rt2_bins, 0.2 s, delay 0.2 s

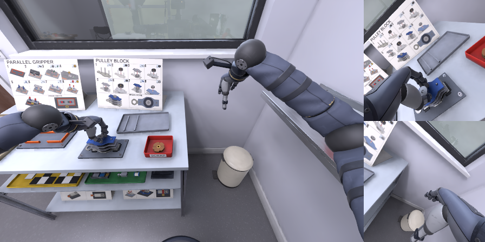R 619 -113 203, 0 0 -100, 100 0 0, 96, tips 15 -12 123, 21 106 124, 4 106 125, -13 107 122, -28 104 102. L 457 382 81, 1 0 -100, -100 -4 -1, 17, tips 18 -31 124, 23 -60 124, 6 -67 125, -10 -43 56, -22 -42 51. Base. Camera 133 8 493, 74 8 -66, 11 -99 0

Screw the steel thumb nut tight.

0 128 128 128 128 128 128 0 128 128 128 128 128 128 128 128 128 128 128 128 128 128 128 128 128 128 129 128 131 188 128 131 128 128 125 128 128 125 128 128 128 128 128 128 128 128 128 128
